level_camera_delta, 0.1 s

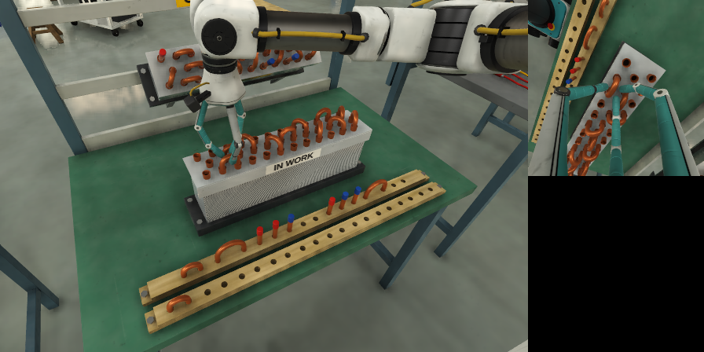R -71 438 512, 0 100 2, -46 -1 89, 21, tips 0 -24 199, 12 7 199, -11 7 199. Base. Camera 620, 2 70 71, 100 -2 0

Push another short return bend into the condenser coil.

R500496499500500500506t500503500i504503501m495503500
